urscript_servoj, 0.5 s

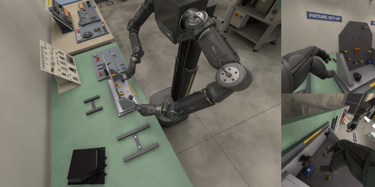R joints 31 36 -80 117 -22 -45 -6, 442 2 986, 88 -6 -47, 4 100 -5, 28, tips 13 11 104, 13 67 106, 5 36 62, -9 34 55, -18 33 50. L joints 65 83 -114 101 54 36 54, 446 314 1035, 30 -73 -62, -89 2 -46, 30, tips 12 -18 104, 20 -61 106, 5 -61 106, -8 -34 55, -18 -33 50. Torso joints 889. Base. Camera 522 691 1701, -14 -56 -82, -92 38 -11
servoj([0.5432, 0.6207, -1.4048, 2.0370, -0.3850, -0.7815, -0.1064]) # right
rq_move(168) # right
set_thumb([0.013, 0.011, 0.104]) # right
set_index([0.013, 0.067, 0.106]) # right
set_middle([0.005, 0.036, 0.062]) # right
set_ring([-0.009, 0.034, 0.055]) # right
set_little([-0.018, 0.033, 0.050]) # right
servoj([1.1291, 1.4461, -1.9848, 1.7633, 0.9402, 0.6203, 0.9489]) # left
rq_move(159) # left
set_thumb([0.012, -0.018, 0.104]) # left
set_index([0.020, -0.061, 0.106]) # left
set_middle([0.005, -0.061, 0.106]) # left
set_ring([-0.008, -0.034, 0.055]) # left
set_little([-0.018, -0.033, 0.050]) # left
set_torso([0.889])
set_base([0.000, 0.000, 0.0000])

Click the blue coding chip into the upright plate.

servoj([0.5420, 0.6199, -1.4046, 2.0363, -0.3872, -0.7810, -0.1058]) # right
rq_move(183) # right
set_thumb([0.053, 0.044, 0.093]) # right
set_index([0.016, 0.102, 0.096]) # right
set_middle([0.003, 0.062, 0.097]) # right
set_ring([-0.010, 0.045, 0.083]) # right
set_little([-0.020, 0.036, 0.065]) # right
set_thumb([0.012, -0.017, 0.104]) # left
set_little([-0.017, -0.033, 0.050]) # left
